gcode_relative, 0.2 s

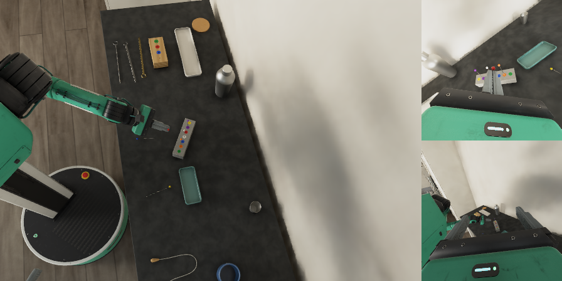R 513 -72 1466, -10 99 -7, 99 10 -1, 110. L 358 478 1029, 76 40 -51, 13 -87 -49, 0. Camera 683 85 2152, -12 37 -92, 85 52 10

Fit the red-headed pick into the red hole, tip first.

T2 G91 G1 X-2.1 Y20.3 Z-2.8 A-5.1 B-4.7 C4.5 S0.4
